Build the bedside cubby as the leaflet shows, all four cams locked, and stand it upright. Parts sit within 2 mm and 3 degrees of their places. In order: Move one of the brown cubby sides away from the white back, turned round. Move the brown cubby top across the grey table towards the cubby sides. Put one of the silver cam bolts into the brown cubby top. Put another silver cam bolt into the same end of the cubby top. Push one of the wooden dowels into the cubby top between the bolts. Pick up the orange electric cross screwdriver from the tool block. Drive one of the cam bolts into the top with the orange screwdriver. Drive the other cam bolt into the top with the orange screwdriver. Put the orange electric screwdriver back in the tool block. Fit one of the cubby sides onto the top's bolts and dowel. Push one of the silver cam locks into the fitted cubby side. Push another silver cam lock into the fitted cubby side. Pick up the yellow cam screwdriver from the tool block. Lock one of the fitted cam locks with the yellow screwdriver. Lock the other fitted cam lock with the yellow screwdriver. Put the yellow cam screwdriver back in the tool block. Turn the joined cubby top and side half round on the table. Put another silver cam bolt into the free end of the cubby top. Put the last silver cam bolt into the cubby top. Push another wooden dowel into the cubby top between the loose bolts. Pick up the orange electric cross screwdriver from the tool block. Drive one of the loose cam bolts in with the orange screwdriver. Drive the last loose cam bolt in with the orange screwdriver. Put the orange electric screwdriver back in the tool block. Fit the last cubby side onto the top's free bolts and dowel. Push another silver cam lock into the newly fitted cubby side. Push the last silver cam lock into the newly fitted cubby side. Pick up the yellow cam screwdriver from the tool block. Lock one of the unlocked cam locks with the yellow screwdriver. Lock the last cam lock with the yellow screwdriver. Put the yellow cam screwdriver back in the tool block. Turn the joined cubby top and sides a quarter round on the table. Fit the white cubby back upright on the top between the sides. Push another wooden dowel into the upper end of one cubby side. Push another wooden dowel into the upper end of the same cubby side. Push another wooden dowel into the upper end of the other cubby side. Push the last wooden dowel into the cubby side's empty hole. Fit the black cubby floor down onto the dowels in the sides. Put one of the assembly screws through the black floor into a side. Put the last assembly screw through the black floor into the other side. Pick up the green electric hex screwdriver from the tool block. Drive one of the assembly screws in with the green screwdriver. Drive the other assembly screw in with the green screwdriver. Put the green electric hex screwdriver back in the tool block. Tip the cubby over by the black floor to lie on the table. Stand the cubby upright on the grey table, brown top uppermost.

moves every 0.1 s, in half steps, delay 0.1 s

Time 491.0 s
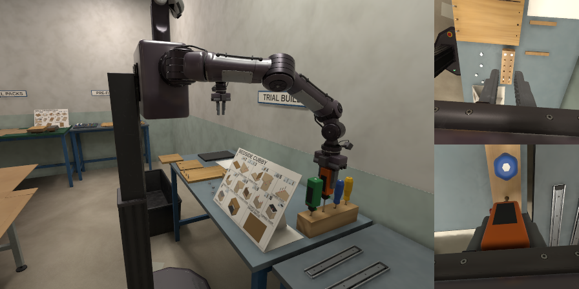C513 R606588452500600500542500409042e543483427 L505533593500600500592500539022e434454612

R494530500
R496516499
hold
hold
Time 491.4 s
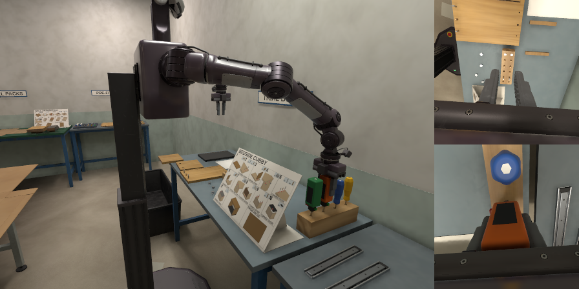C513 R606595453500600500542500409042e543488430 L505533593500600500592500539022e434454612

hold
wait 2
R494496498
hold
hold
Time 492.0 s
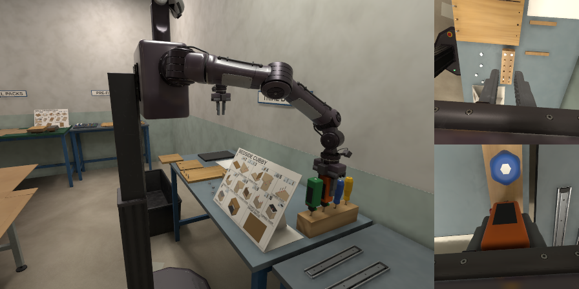C513 R606596452500600500542500409042e543488430 L505533593500600500592500539022e434454612

hold
R494496500500500500528
hold
R496496499
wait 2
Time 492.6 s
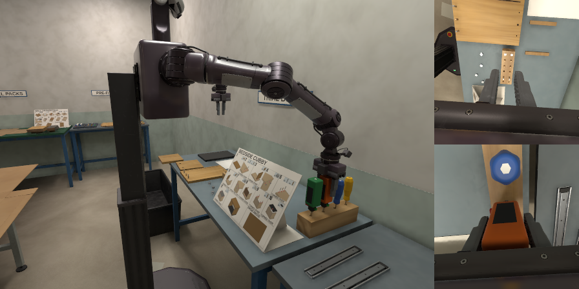C513 R606595452500600500542500409057e543488430 L505533593500600500592500539022e434454612

hold
R496490499
R496476499
R496458499
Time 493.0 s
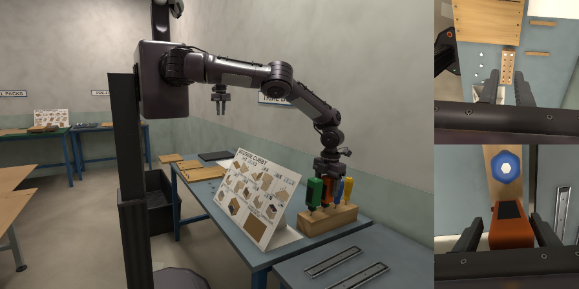C513 R606594453500600500542500409070e543488430 L505533593500600500592500539022e435454612

R494440498
R494430498
R496428499
R496436499
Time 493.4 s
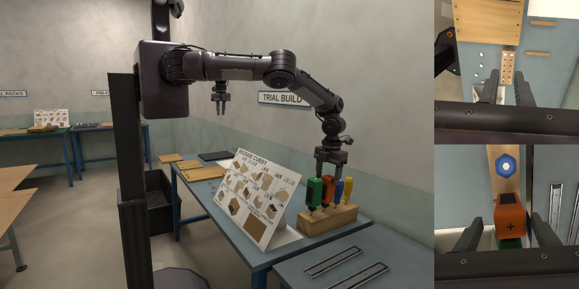C513 R606581453500600500542500409070e543480424 L505533593500600500592500539022e435454612

R496450499e499472504
R496470500
R496486499
hold
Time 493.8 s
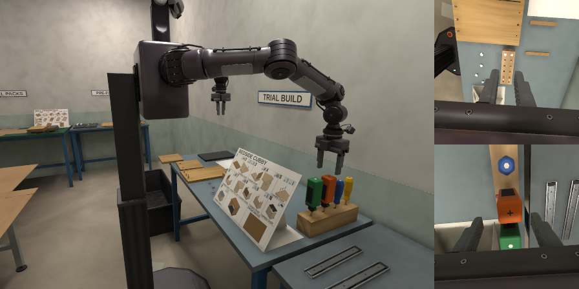C513 R606572453500600500542500409070e543474422 L505533593500600500592500539022e435454612

hold
hold
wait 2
B500503500
B499510500
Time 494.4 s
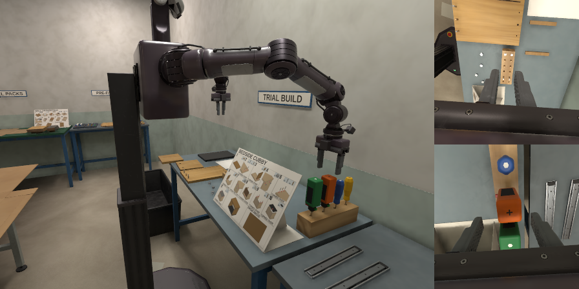C513 R606572452500600500542500409070e542474422 L505533593500600500592500539022e435454612

B498518500
B497525500
B497531501
B497537501
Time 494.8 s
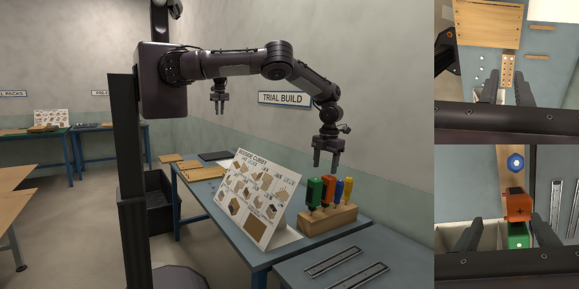C513 R603572458500600500542500409070e539474428 L502533598500600501592500539022e431454618

B496543501
B495548500
B495552500
B494555501
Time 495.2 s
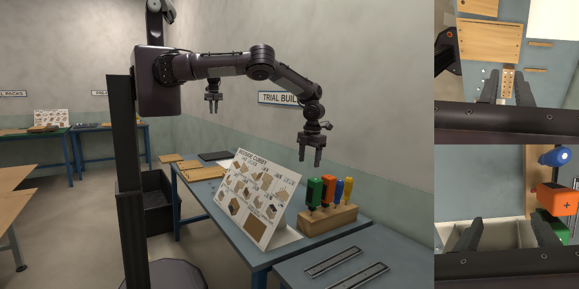C513 R594572475500600500542500409070e530474444 L493533616500600500592500539022e422454635

B494558502
B494560501
B494563501
B493563501
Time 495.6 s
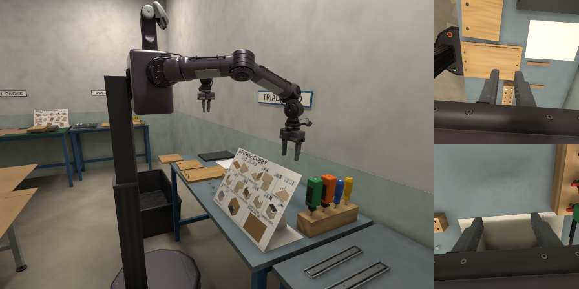C513 R581572498500600500542500409070e518474467 L480533638500600500592500540022e409454657

B494563501
B494561501
B494559501
B494556501
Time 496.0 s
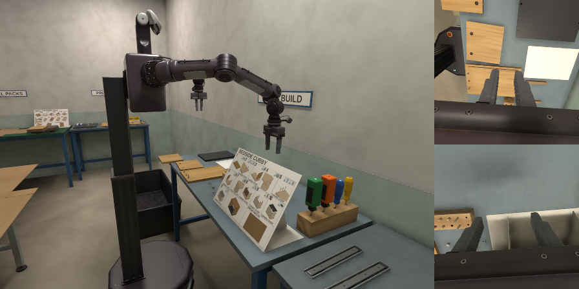C513 R567572524500600500543500410070e504474492 L466533664500600500592500540022e395454682

B495553500
B495550500
B496545501
B496539501
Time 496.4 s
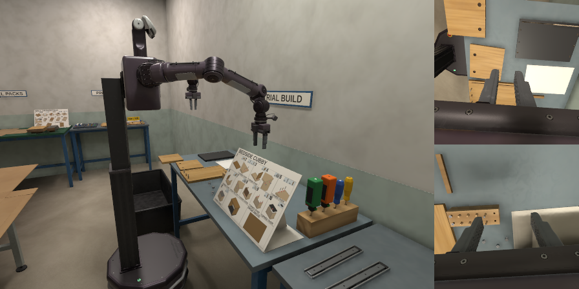C513 R555572545500600500543500410070e493474513 L454533685500600500592500540022e383454703

B497533501
B497527500
B498520500
B499513500
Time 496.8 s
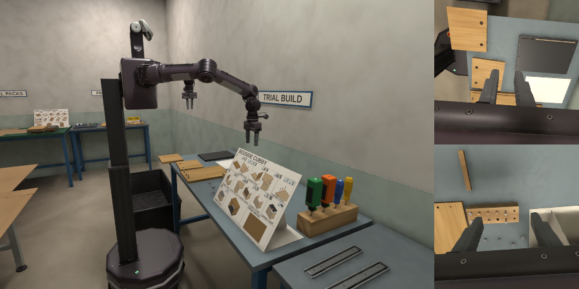C513 R548572559500600500543500410070e485474527 L446534699500600500591500540022e375454716

B499506500
hold
hold
hold
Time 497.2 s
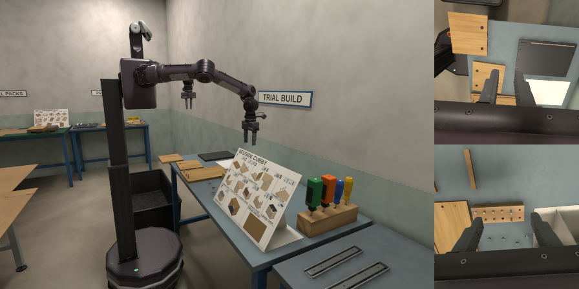C513 R546572562500600500543500410070e483474530 L444533701500600500592500540022e373454719

hold
hold
R478504513500500500520 L500514494500508500540e515492495
R456514523 L506530481500516500540e525488493
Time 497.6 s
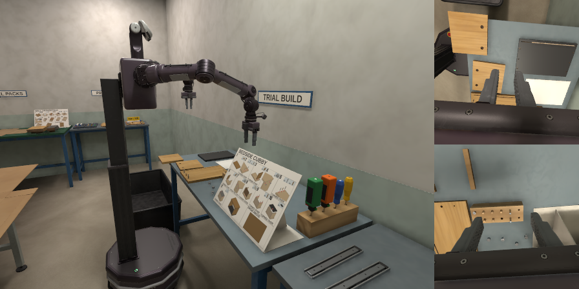C513 R546572561500600500543500410070e483474530 L444533701500600500592500540022e373454719

R435524532500502500500 L512546470500526500540e535496493
R421532541 L518560462500532500540e545506494
R414534547 L516566459500534500540e552512493
R413534549500502500500 L518566460501536498540e552522493
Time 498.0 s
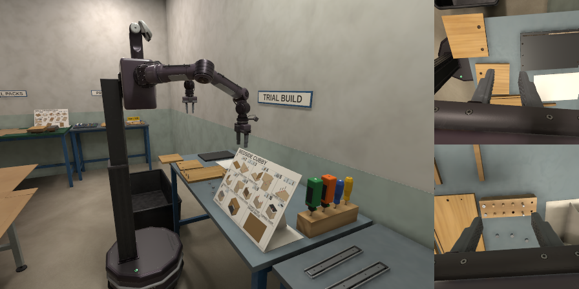C513 R533577568500600500542500409078e482475525 L447543695500600500597500523042e380454718

R413534549 L518566462501536498534
R413534549 L518566462500534500500
R413532549502502501500 L518564462498534499500
R414534547 L518564460499536497500
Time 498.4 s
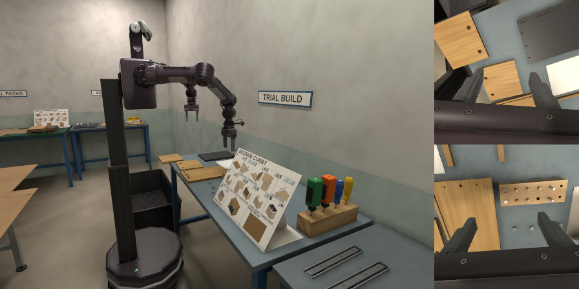C513 R515585580500600500541499409090e482478524 L452558687500600501600501496073e391458716

R414534547500502500500e508520533 L518566460501536498500
R413534549 L518566460500536500500e561526473
R413534549 L518564462500534500500e557524471
R416534548499502502500 L518564462501534498500e553530470
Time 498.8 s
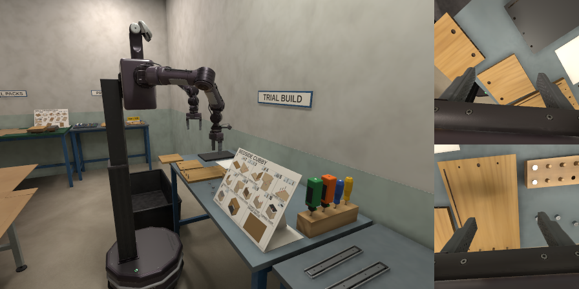C513 R496593590500600500540500408090e483483529 L456574678500600500595501468091e403464711

R414534547 L516566461501534498500e549546470
R413532549500502500500 L520564461501536498500e544552470
R413534549 L518564460498536499500e540556471
R416534548 L518564460500534500500
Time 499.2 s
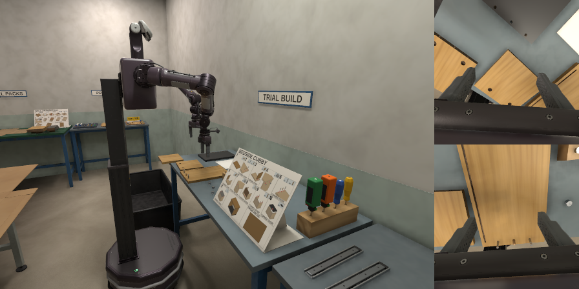C513 R477601601500600499538499408090e484490540 L461588669500600501583500444091e413473705

R416534548502502501500e483562547 L518564460501534498500e529568466
R414534547e476570544 L518566460501536498500e525568465
R415534546500502500500e470570548 L516566461500536500500e525562458
R414532547e462572547 L518564460500534500500e526556452
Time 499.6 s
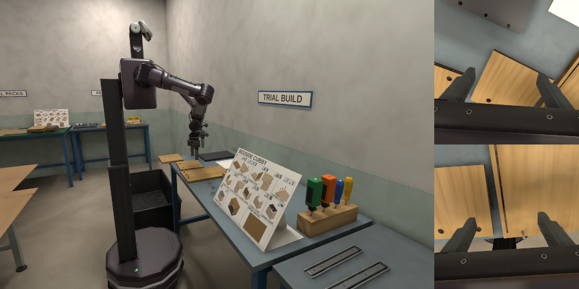C513 R459609612499600500537500407090e480503552 L465603661500600501565500424091e420487697

R414534547e454574546 L518564462500534500500e523556449
R416534548500502500500e447570546 L519560463501534498500e516556448
R414534547e444562549 L515550467499528497500
R417532546e440558543 L509536478501520498500
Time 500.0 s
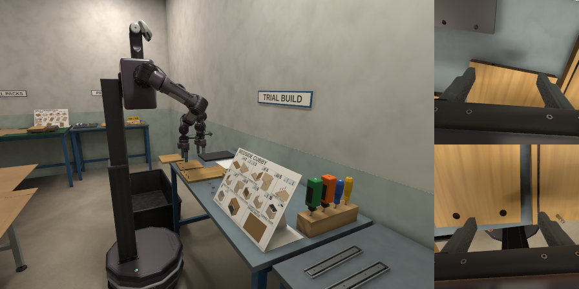C513 R440616623499600499536500407090e470519562 L470618652500600501542500409091e425499686

R433526538e443550529 L503518488
R451518526500502500500e455536516 L500504496500502500500
R473508513e477518508 L498498499
hold
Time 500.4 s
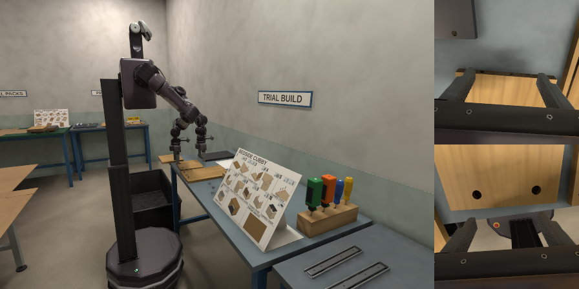C513 R425622632499600499535499406090e458529569 L471623649501600500534500406091e427503681

hold
hold
hold
hold
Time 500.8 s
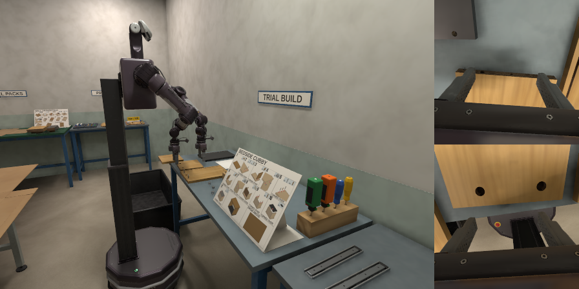C513 R425623632499600499535499406090e457530570 L471623649501600500534500406091e427503682

R501500498 L496498499
R501502498
hold
hold
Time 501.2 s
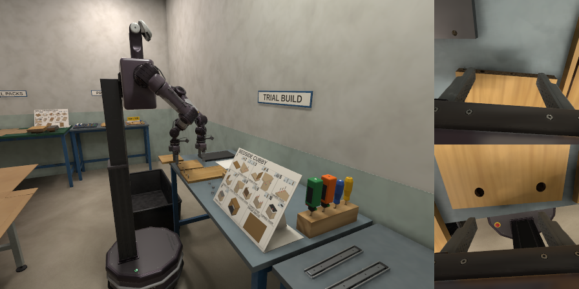C513 R425623632499600499535499406090e457530570 L471623649501600500534500406091e427503682

hold
R499508497503500499500 L499508497
R501518498e491512490 L500518496
R501528496e482520486 L500526496e495528485
R499532497e480522485 L501530496e491536486
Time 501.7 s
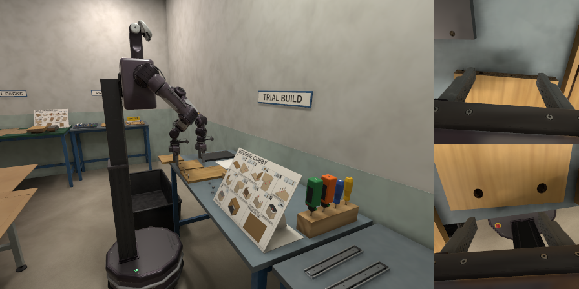C513 R425625632500600500535500406090e456531568 L471625649500600500534500406091e427504680

R499532497e479520487 L499532497
R501530498 L496528499
R506518500 L491516496
R511504504 L485504494
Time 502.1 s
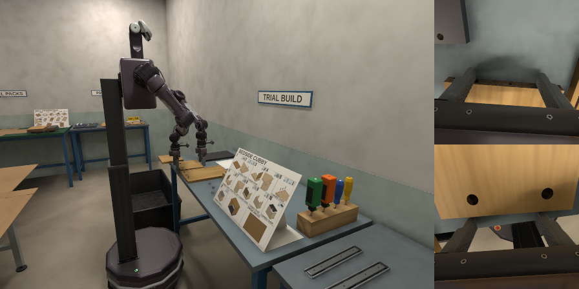C513 R425632632499600500535500406090e452536566 L471632648500600500534500406091e425510677

R515498506 L481498493
R519496507 L478498491
R521486506 L477488488
R521474506 L477478488497504503500
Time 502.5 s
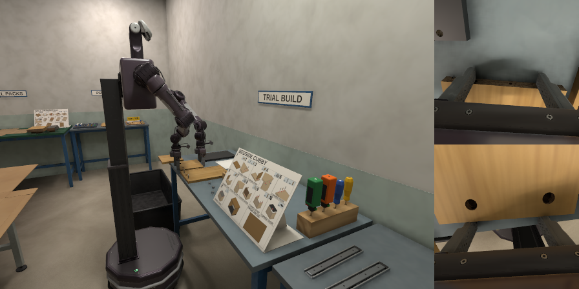C513 R426633632498600499535500406090e452536567 L470632649503600501535500406090e425510678

R521466506 L477474487
R519468506 L475476488
R520478504 L475484488
L476496486
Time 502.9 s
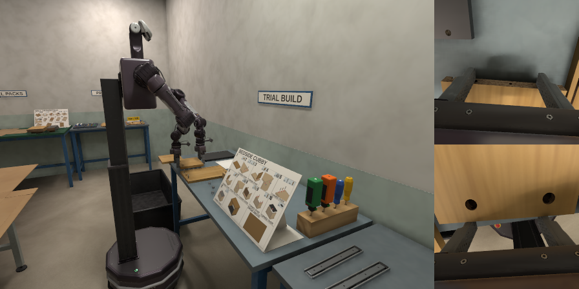C513 R426628633497600499535500406090e453535566 L470627649504600501535500406091e424507682

hold
hold
R523488501502492494500 L473496493497494507500
R526478495504482495500 L470486499497486507500
